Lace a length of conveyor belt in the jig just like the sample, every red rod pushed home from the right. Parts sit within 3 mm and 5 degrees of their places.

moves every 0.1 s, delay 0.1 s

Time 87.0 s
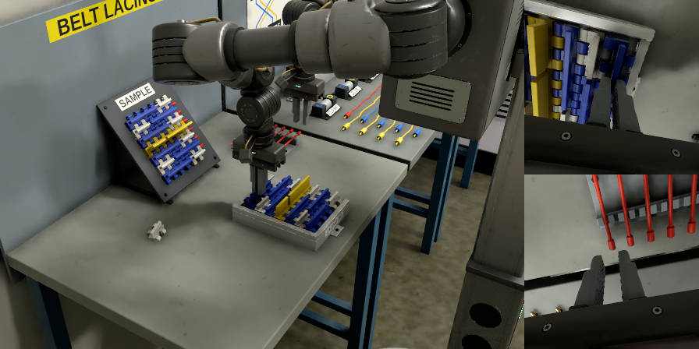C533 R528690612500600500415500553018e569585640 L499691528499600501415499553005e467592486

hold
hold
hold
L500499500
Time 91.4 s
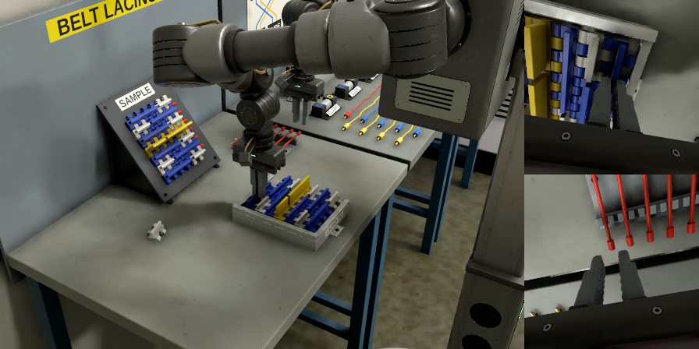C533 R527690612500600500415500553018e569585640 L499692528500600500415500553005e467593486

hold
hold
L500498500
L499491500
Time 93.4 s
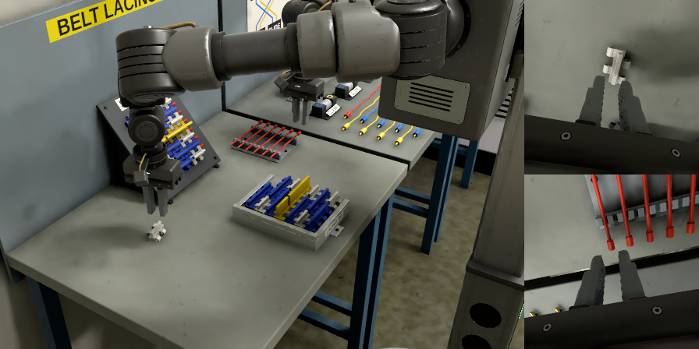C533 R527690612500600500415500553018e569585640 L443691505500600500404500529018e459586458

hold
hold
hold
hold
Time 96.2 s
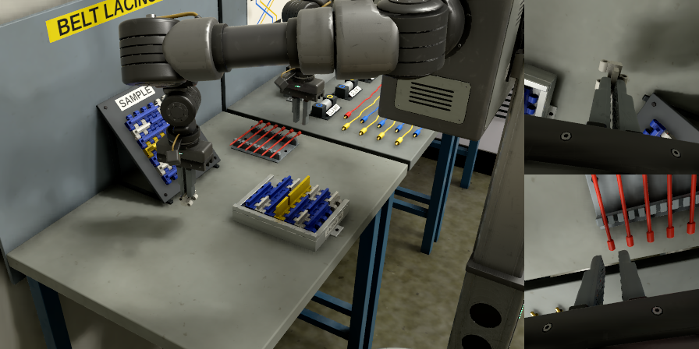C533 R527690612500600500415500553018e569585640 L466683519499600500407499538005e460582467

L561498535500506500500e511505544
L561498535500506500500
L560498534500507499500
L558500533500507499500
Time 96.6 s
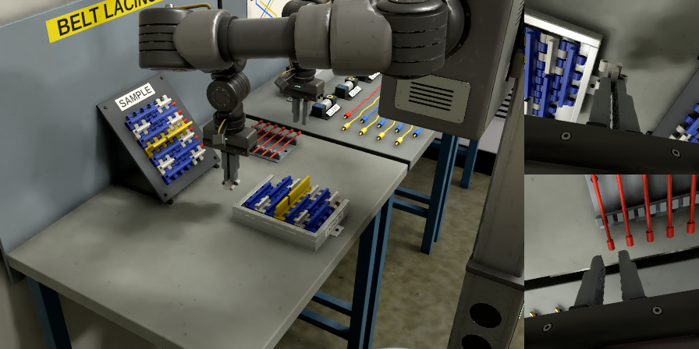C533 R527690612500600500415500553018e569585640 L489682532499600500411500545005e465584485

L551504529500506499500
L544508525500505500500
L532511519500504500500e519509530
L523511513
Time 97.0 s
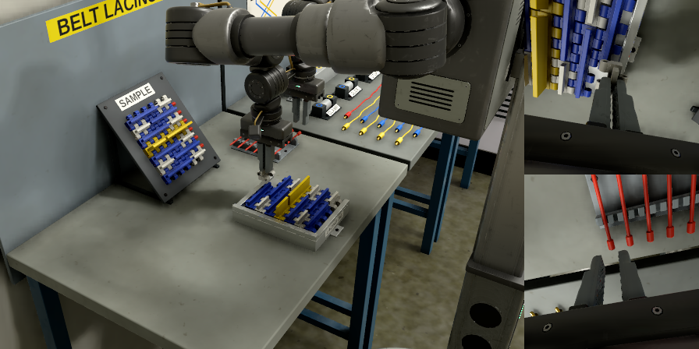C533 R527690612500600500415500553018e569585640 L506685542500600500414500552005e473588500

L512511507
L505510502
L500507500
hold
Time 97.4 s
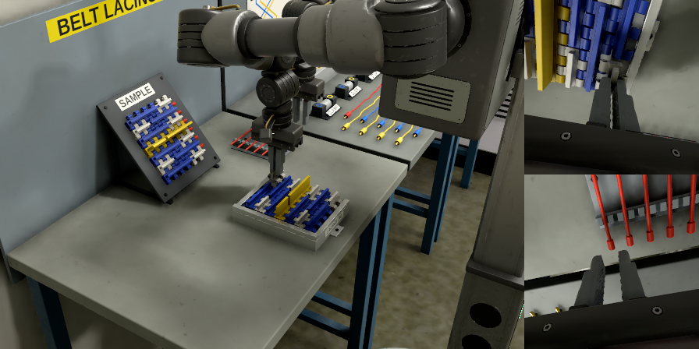C533 R527690612500600500415500553018e569585640 L509689544500600500415500552005e476591503

hold
hold
hold
hold
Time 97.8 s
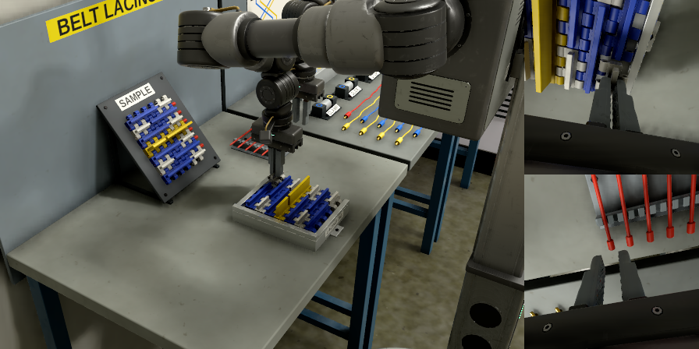C533 R527690612500600500415500553018e569585640 L509689544500600500415500552005e476591503

L499503499
L499505499
L500507499
L500507500
L500509500
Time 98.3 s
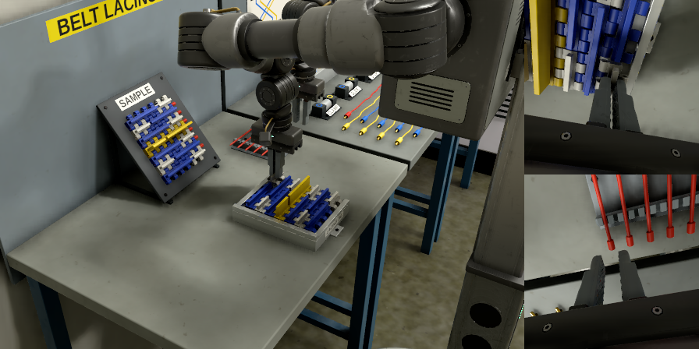C533 R527690612500600500415500553018e569585640 L509690544500600499415500552005e476592503

L500509500
hold
hold
hold
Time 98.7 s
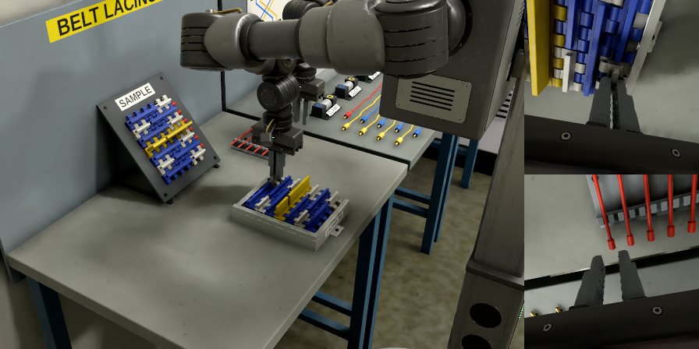C533 R528690612500600500415500553018e569585640 L509691545499600499415500552005e476593503

hold
L500497499
L500490500500500500500
L500489501
hold
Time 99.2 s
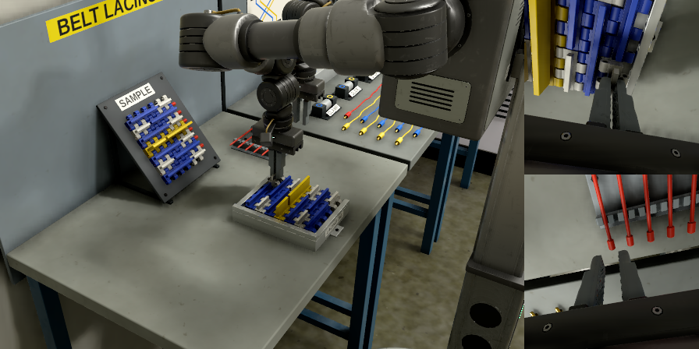C533 R527690612500600500415500553018e569585640 L509689544500600500415500552005e476591503

hold
hold
hold
L499503499506500496500
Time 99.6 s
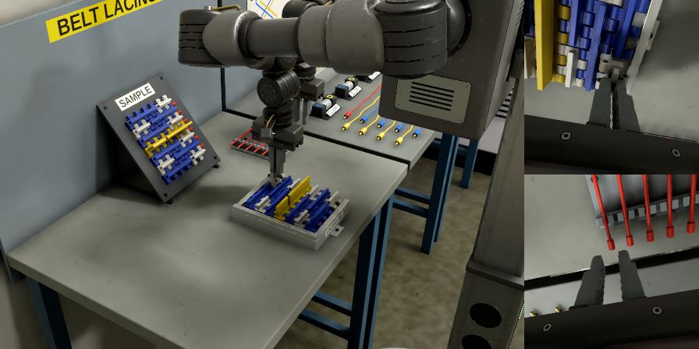C533 R527690612500600500415500553018e569585640 L509688545499600499415500552005e476591503

L499505499511500493500
L499504498510500494500
hold
L501499500502500499500
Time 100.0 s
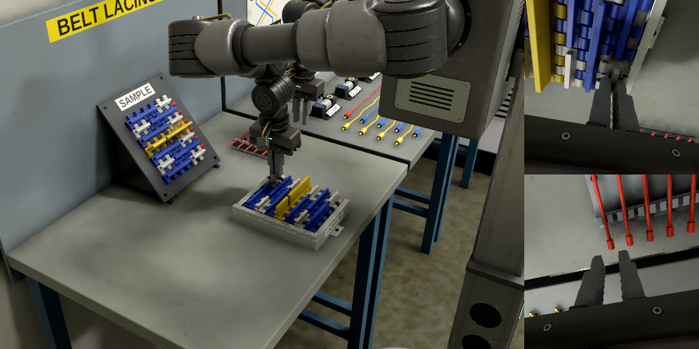C533 R527690612500600500415500553018e569585640 L509689544506599510415500552005e471594494

hold
L500502501
L500505500
L499508499
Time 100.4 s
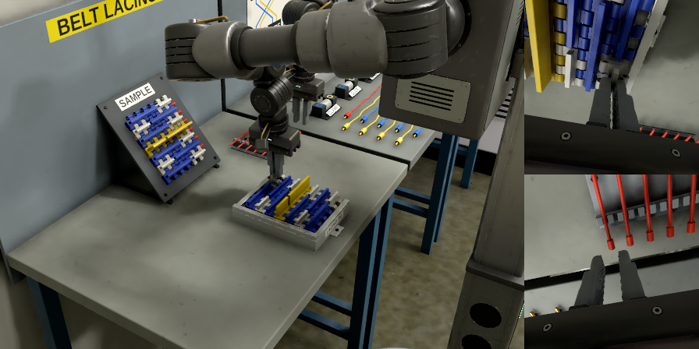C533 R527690612500600500415500553018e569585640 L509690545506599511415500552005e471594494

L500508499
L500509499
hold
hold
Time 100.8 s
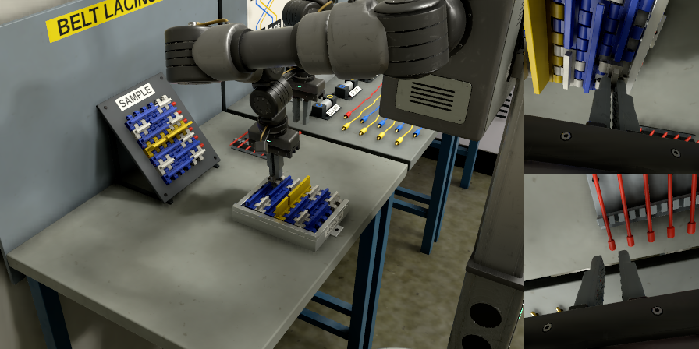C533 R528689612500600500415500553018e569585640 L509690545506599512415499552005e471595493

hold
hold
L501502499
L500497500500500500500
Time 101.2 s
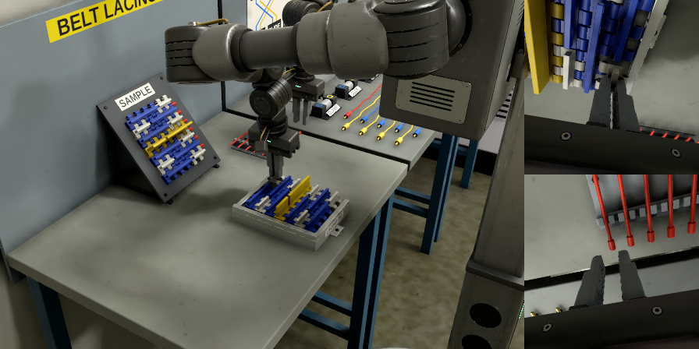C533 R527690612500600500415500553018e569585640 L509690544506599511415500552005e471595493

L500495500
hold
hold
hold
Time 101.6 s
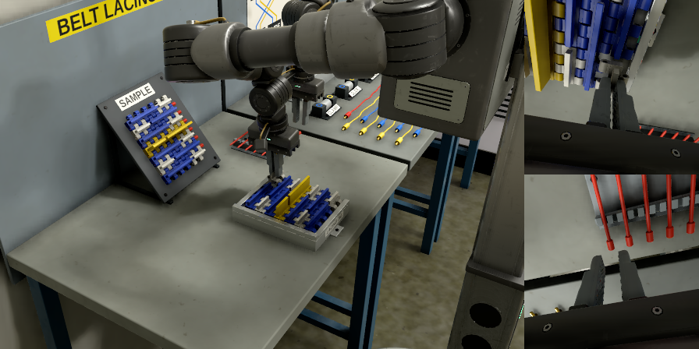C533 R527690612500600500415500553018e569585640 L509689545507599512415500552005e471594493

hold
L500501500
L500502499499500501500
L500504499
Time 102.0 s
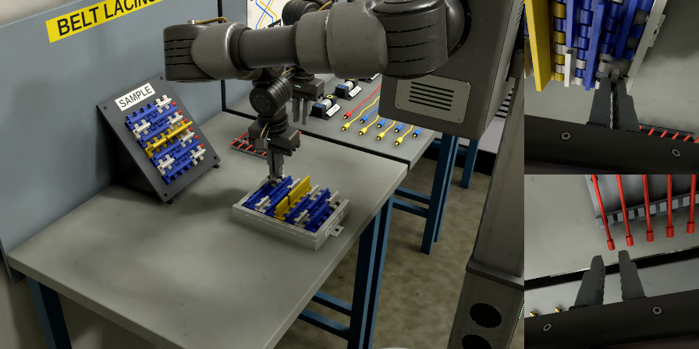C533 R527690612500600500415500553018e569585640 L509689544506599511415500552005e471594493

L501505499
L500507499
L500507500
L500506500
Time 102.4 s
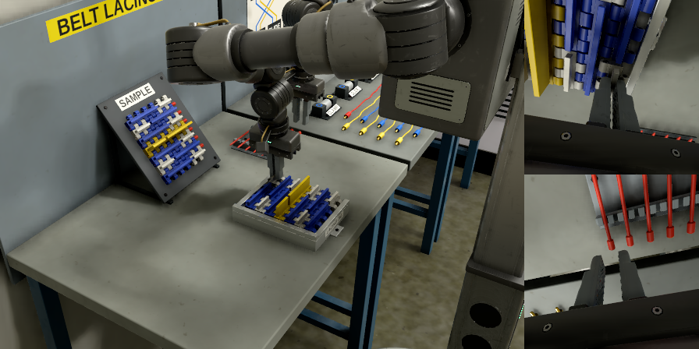C533 R527690612500600500415500553018e569585640 L509692544506599511415499552005e472596494

L500503500
hold
hold
hold
R500508500500500500497
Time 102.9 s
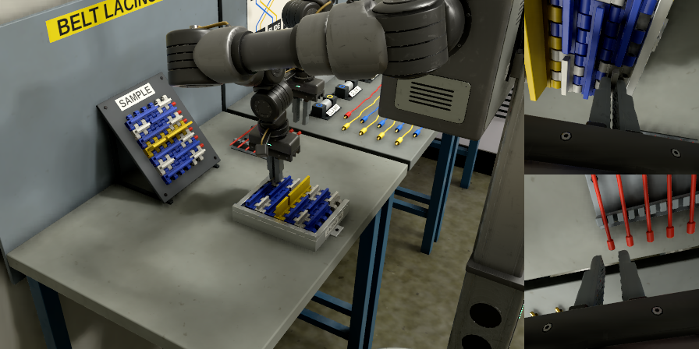C533 R527690612500600500415500553018e569585640 L509692544506599511415499552005e472596493

R500516500
R500522499
R499521499501500500500
R500514499
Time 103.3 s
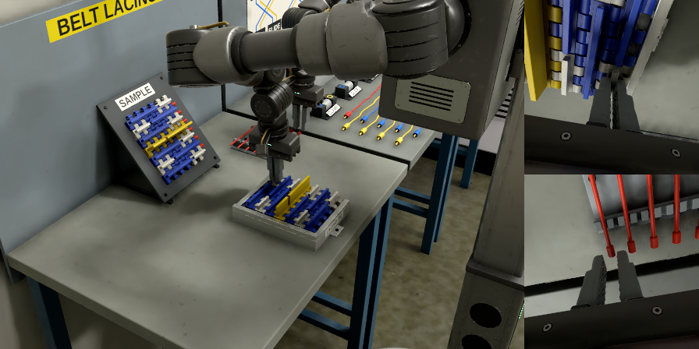C533 R527698612500600500415500553015e568590638 L509692544506599511415499552005e472596493

R500506500
hold
hold
R500500500500500500485 L500500500500500500513
hold
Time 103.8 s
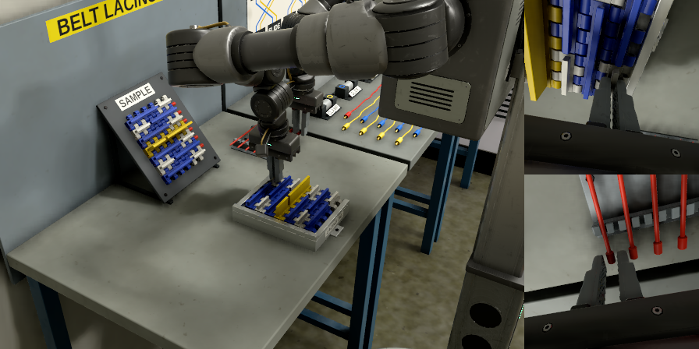C533 R527698612500600501415500553015e567591638 L509692544506599511415499552005e472596493

hold
hold
hold
hold
R501495499 L501496500e499494502
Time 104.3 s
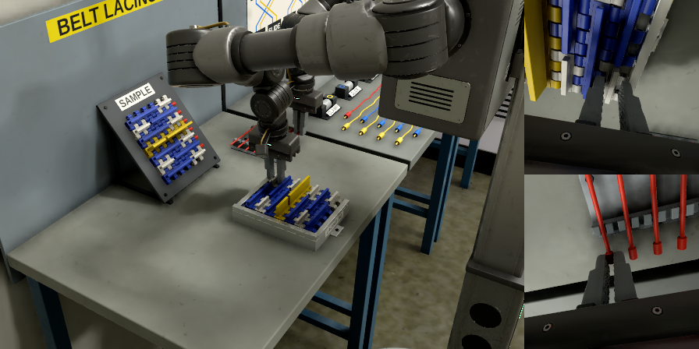C533 R527698612500600501415500553007e567591638 L509692544506599511415499552018e472596493

R502488498 L501488500
R505482494 L499479497
R510480487 L497474490
R518480478 L494473480499500500500
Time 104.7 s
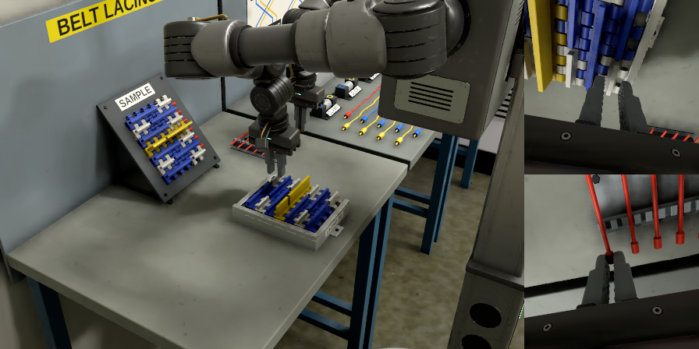C533 R529693610500600501415500553007e568588639 L509686543506599511415499552018e470591493

R525481469e501488503 L491473470498500500500
R532486460 L487477459498500501500
R538495452 L484485450498500501500
R543503447 L481493441497500502500e483489453
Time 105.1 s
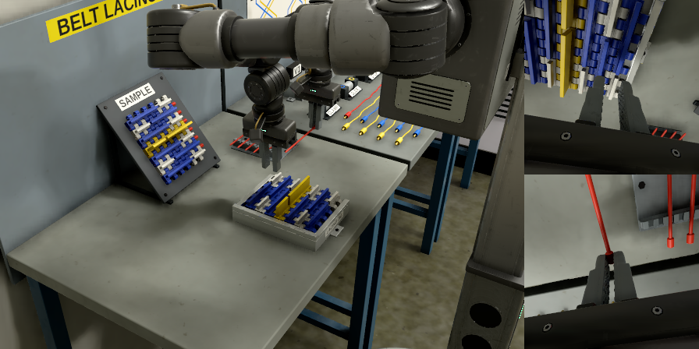C533 R540687596500600501415499553007e568586639 L505677529505600509415499552018e464584481

R544505446 L480497437497500501500e486491448
R542506448 L480499436497500502500e488494444
R538509453 L480501436497500501500e492496440
R531511462 L480501436497501501500
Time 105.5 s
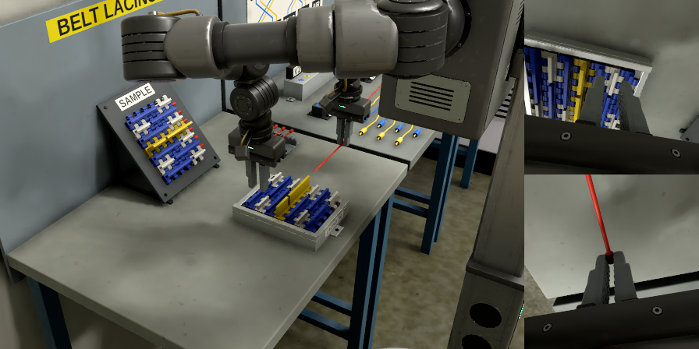C533 R557690576500600501415500553007e560595631 L497676504502600505415499552018e459581459

R524512471 L480500437497500501500
R516511480 L482500440497500502500
R510510489 L484500448497500502500
R505508496 L487500459
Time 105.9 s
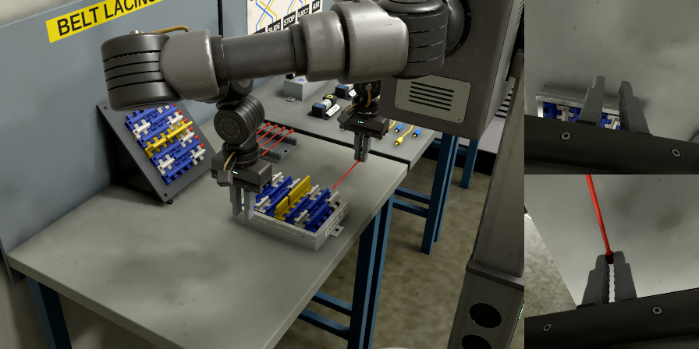C533 R564694567500600501415500553007e556602623 L490676481501600502415500552018e460580435

L490500471498500501500
L494500481
hold
R500500500
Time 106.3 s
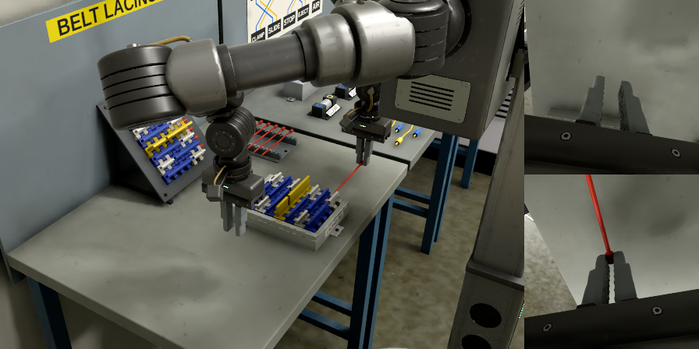C533 R564695567500600501415500553007e556603623 L487676473500600500415500552018e462579424

hold
hold
R499500498
R497500496
R494500492
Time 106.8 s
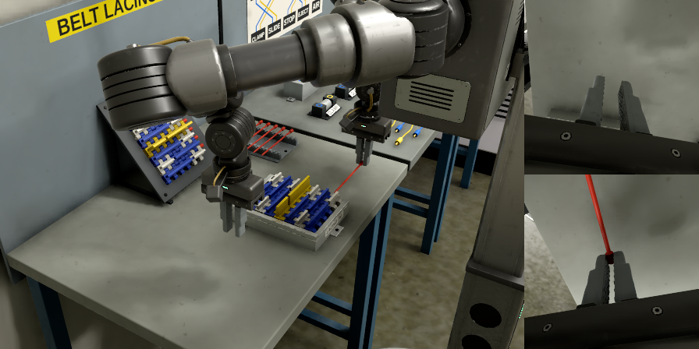C533 R564695567500600500415500553007e555603622 L487676473500600500415500552018e462579425

R492500488
R489500483
R487500478
R483500472
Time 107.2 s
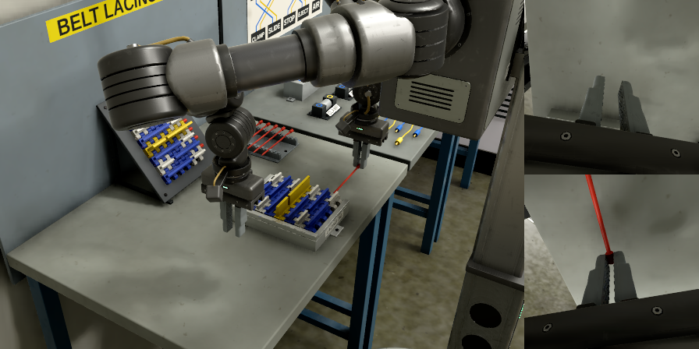C533 R561695562500600500415500553007e551604616 L487676473500600500415500552018e462579425

R479500467
R477499464
R477499463e477497463
R478499465e475488461 Le499497501
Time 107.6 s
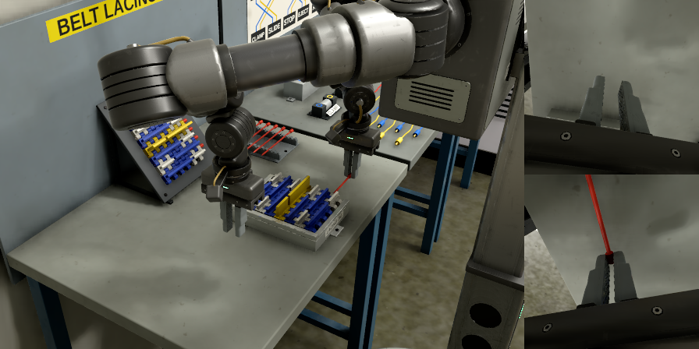C533 R552695547500600501415500553007e542604603 L487676473500600500415500552018e462579425

R479500468e478486463
R483500473e485491471
R487500478e491497478
R490499484
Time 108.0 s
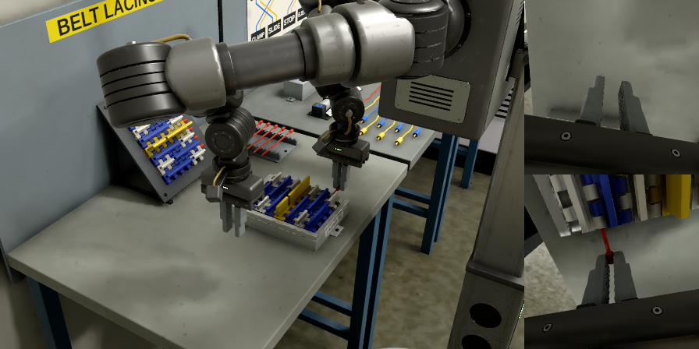C533 R546695537500600501415500553007e536601590 L487676473500600500415500552018e462579425

R493499489
R496500494
R498500496
hold
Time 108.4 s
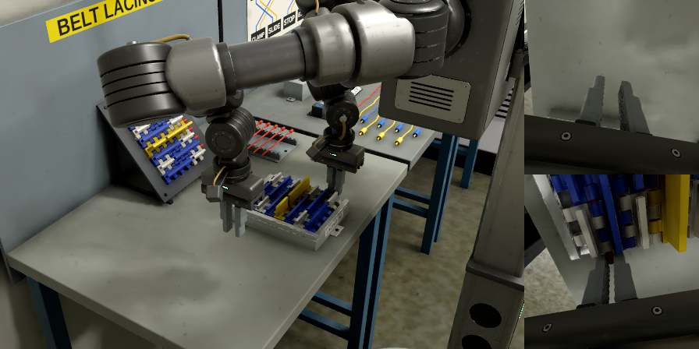C533 R543695533500600501415500553007e535601587 L487676473500600500415500552018e462579425

hold
hold
R500500500500500500510
R500500500500500500508
hold
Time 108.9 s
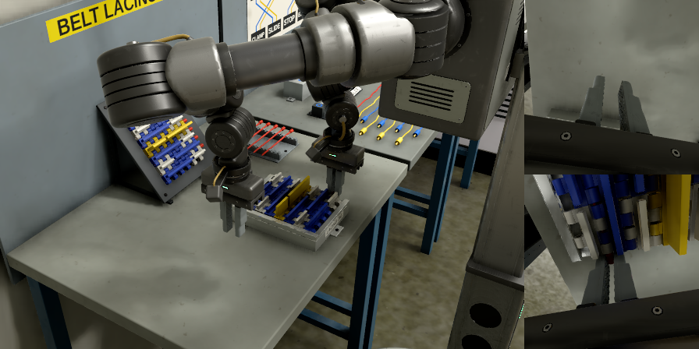C533 R543695533500600501415500553011e535601587 L487676473500600500415500552018e462579425

hold
R502498502
R504495506
R505492513
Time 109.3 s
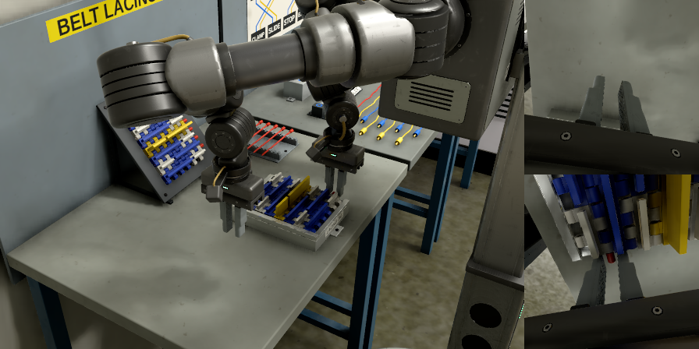C533 R543695534500600501415500553015e535600588 L487676473500600500415500552018e462579425

R504490522
R502489533
R498490544
R493492554
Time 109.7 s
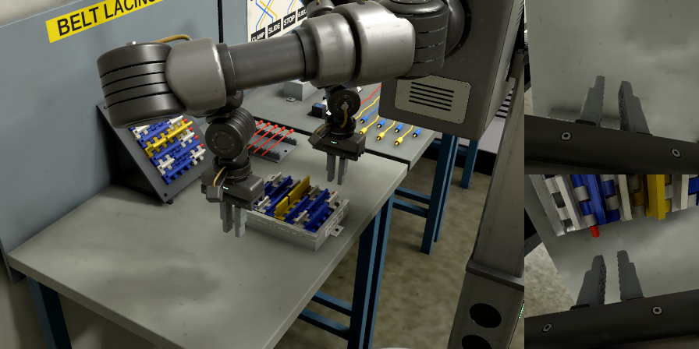C533 R544691545500600501415500553015e537596599 L487676473500600500415500552018e462579425

R487495562
R483498565
R479501568
R477502568
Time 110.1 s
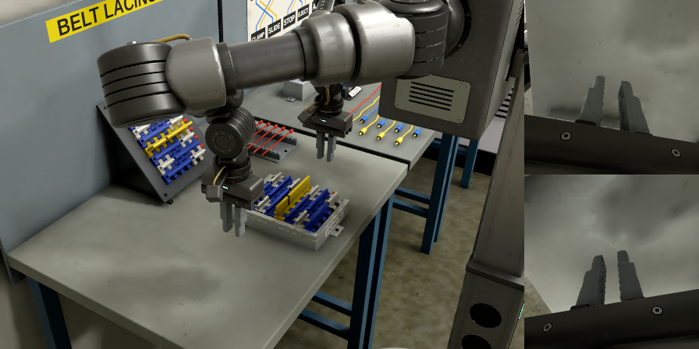C533 R538690569500600501415500553015e549590620 L487676473500600500415500552018e462579425

R476502570e532484539
R477502569e529485532
R478502568e525488525
R480503561e521492519
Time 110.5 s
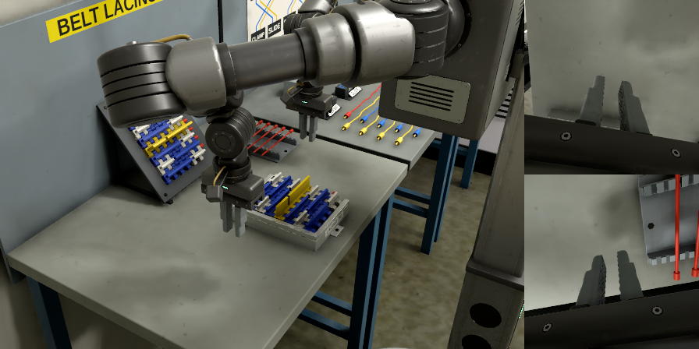C533 R528691599501600500415500553015e560585633 L487676473500600500415500552018e462579425

R482503554e515494513
R486502541
R490502530500500500500
R494501519
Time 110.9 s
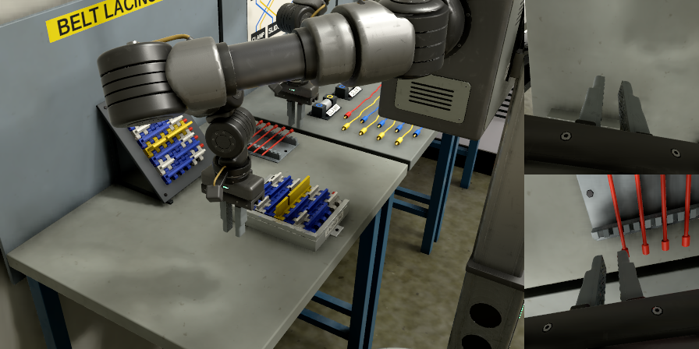C533 R523691613500600500415500553015e564583637 L487676473500600500415500552018e462579425

R497501509
hold
hold
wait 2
R500513500500500501500
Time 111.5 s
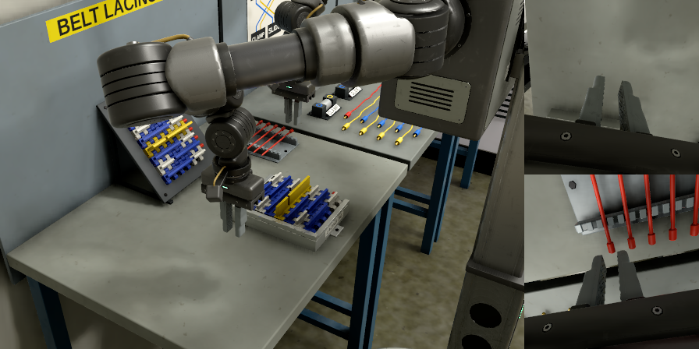C533 R522692615500600500415500553015e564583637 L487676473500600500415500552018e462579425

R500523500
R501521500
hold
R499501500
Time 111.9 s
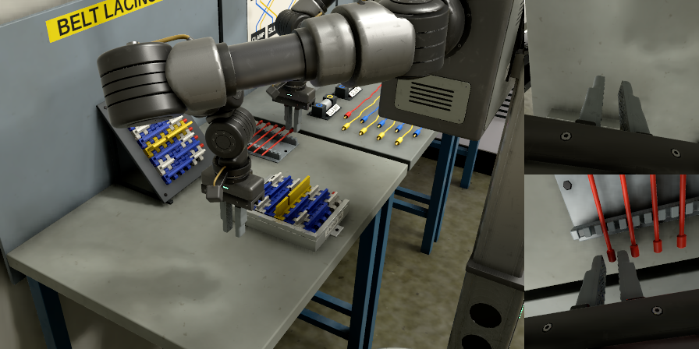C533 R522698615500600500415500553015e564588636 L487676473500600500415500552018e462579425

hold
hold
R500500500500500500485
hold
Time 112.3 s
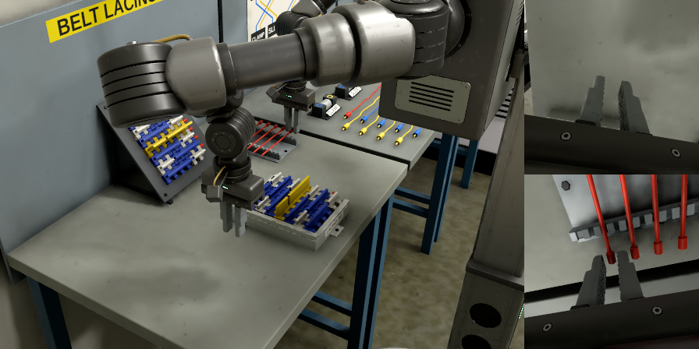C533 R522698615500600500415500553015e564588636 L487676473500600500415500552018e462579425

hold
hold
R501495499
R502488498
